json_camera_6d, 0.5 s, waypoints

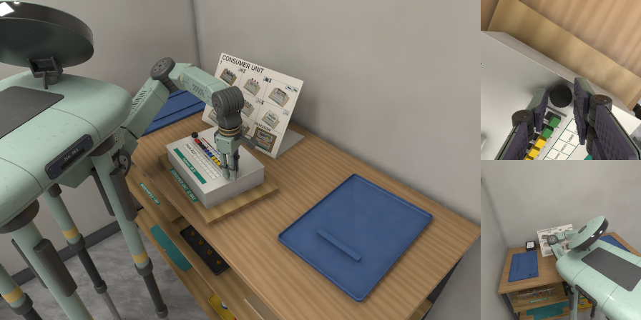R -25 31 1090, 4 77 63, -46 58 -68, 29. Base. Camera 829, -4 -78 -63
{"arm": {"position": [-0.025, 0.031, 1.090], "rotation": [0.888, 0.264, -0.376, -0.457, 0.577, -0.677], "gripper": 0.029}, "base": [0.000, 0.000, 0.000]}

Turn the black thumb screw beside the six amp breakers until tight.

{"arm": {"position": [-0.025, 0.031, 1.089], "rotation": [0.969, -0.183, 0.168, 0.246, 0.603, -0.759], "gripper": 0.017}, "base": [0.000, 0.000, 0.000]}
